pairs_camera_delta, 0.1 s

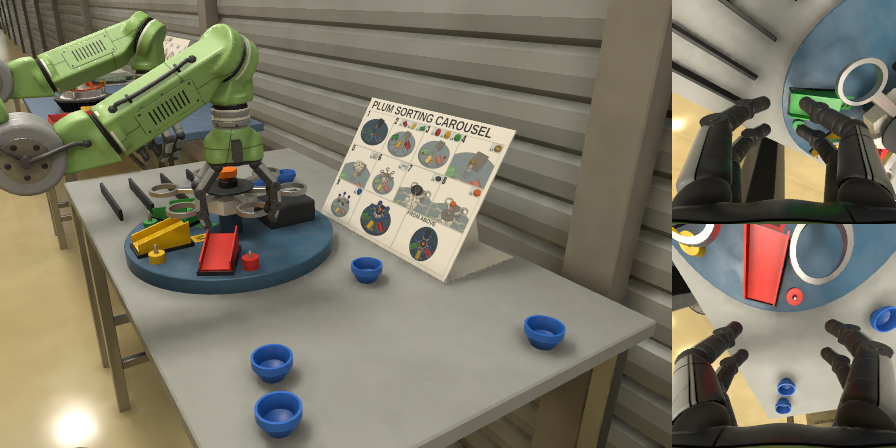R -163 -18 915, 0 92 39, 95 -12 28, 92, tips 19 -54 147, 18 54 147, -18 54 146, -18 -53 147. L -393 -156 1222, 0 92 38, 89 17 -42, 31, tips 19 24 147, 18 -23 146, -18 -24 147, -18 23 147. Base. Camera 489, 0 -92 -39

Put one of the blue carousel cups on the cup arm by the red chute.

R: position x=+19 y=+41 z=-55 rotation rx=-0.5 ry=-2.5 rz=-1.2 grip=+1 thumb thumb_x=+0 thumb_y=+0 thumb_z=+0 index index_x=+0 index_y=+0 index_z=+0 middle middle_x=+0 middle_y=+0 middle_z=+0 ring ring_x=+0 ring_y=+0 ring_z=+0 | L: position x=+0 y=+0 z=+0 rotation rx=+0.1 ry=+0.0 rz=+0.0 grip=+1 thumb thumb_x=+0 thumb_y=+1 thumb_z=+0 index index_x=+0 index_y=+0 index_z=+0 middle middle_x=+0 middle_y=+0 middle_z=+0 ring ring_x=+0 ring_y=+0 ring_z=+0 | base forward=+0 left=+0 turn_left=+0.0
